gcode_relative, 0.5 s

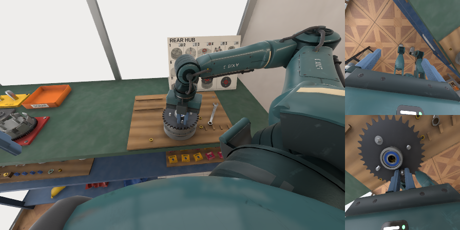R 326 -279 110, 0 0 -100, -79 -61 0, 14. L 377 177 261, 0 0 -100, 0 -100 0, 110. Base. Head -38 47. Camera 92 -49 484, 54 -42 -73, -61 -79 0

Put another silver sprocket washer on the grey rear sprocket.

T1 G91 G1 X0.1 Y-0.1 Z-0.7 A0.0 B0.0 C0.0 S28.6
